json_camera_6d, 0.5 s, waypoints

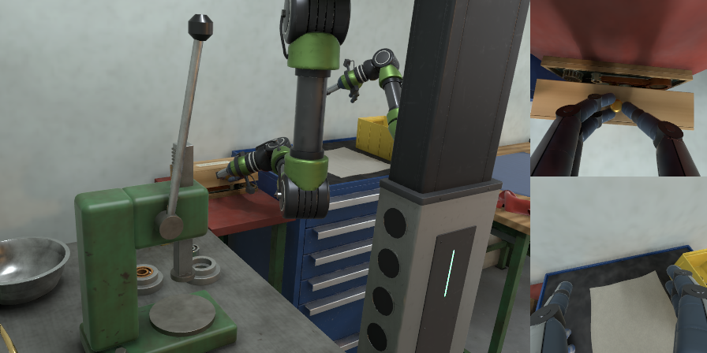R 254 -285 1781, -34 36 87, 91 -9 40, 126, tips 0 -75 146, 12 74 147, -12 74 147. L -121 0 1554, -48 25 84, -85 13 -52, 7, tips 0 12 145, 12 -13 147, -12 -11 146. Base. Camera 1489, 6 -94 -33
{"right": {"position": [0.254, -0.285, 1.781], "rotation": [-0.218, -0.928, 0.301, 0.913, -0.085, 0.399], "gripper": 0.126, "thumb": [0.000, -0.075, 0.146], "index": [0.012, 0.074, 0.147], "middle": [-0.012, 0.074, 0.147]}, "left": {"position": [-0.121, 0.000, 1.554], "rotation": [0.236, 0.960, -0.149, -0.846, 0.128, -0.518], "gripper": 0.007, "thumb": [0.000, 0.012, 0.145], "index": [0.012, -0.013, 0.147], "middle": [-0.012, -0.011, 0.146]}, "base": [0.000, 0.000, 0.000]}

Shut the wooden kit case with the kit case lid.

{"right": {"position": [0.255, -0.285, 1.781], "rotation": [-0.218, -0.929, 0.300, 0.913, -0.085, 0.399], "gripper": 0.126, "thumb": [0.000, -0.075, 0.146], "index": [0.012, 0.074, 0.147], "middle": [-0.012, 0.074, 0.147]}, "left": {"position": [-0.118, 0.022, 1.558], "rotation": [0.229, 0.964, -0.133, -0.847, 0.130, -0.515], "gripper": 0.000, "thumb": [0.000, 0.004, 0.142], "index": [0.012, -0.006, 0.144], "middle": [-0.012, -0.010, 0.146]}, "base": [0.000, 0.000, 0.000]}
